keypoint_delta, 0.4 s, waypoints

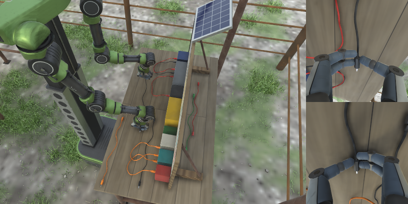R -81 1410 718, 3 100 0, 100 -3 -8, 6, tips 0 -14 126, 12 8 129, -12 10 130. L -51 1366 1153, 16 99 2, -98 15 10, 6, tips 0 13 127, 12 -9 130, -12 -11 130. Base. Camera 2248, 0 83 56, 100 0 0

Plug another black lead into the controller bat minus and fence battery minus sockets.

R499495500506499500495499501t500509496i500493496m500492496 L497492499512499502501499503t500493496i500506497m500508496 B500500500
